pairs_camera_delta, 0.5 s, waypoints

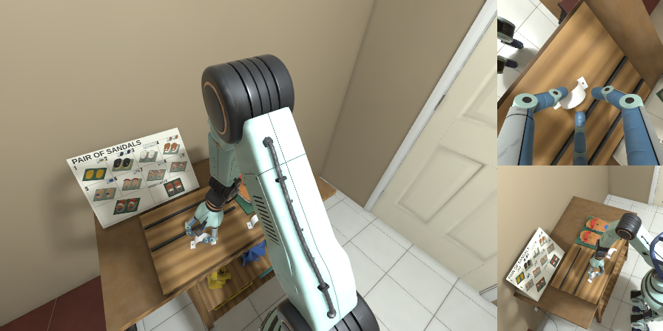R -171 240 720, -41 76 51, -66 -63 41, 43, tips 0 -30 147, 25 14 146, -26 15 147. Base. Camera 737, 0 -76 -65

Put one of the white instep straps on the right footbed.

position x=-12 y=-1 z=-2 rotation rx=+6.7 ry=+15.5 rz=-19.0 grip=+1 thumb thumb_x=+0 thumb_y=+1 thumb_z=+0 index index_x=+0 index_y=+0 index_z=+0 middle middle_x=+0 middle_y=+0 middle_z=+0 | base forward=+0 left=+0 turn_left=+0.0
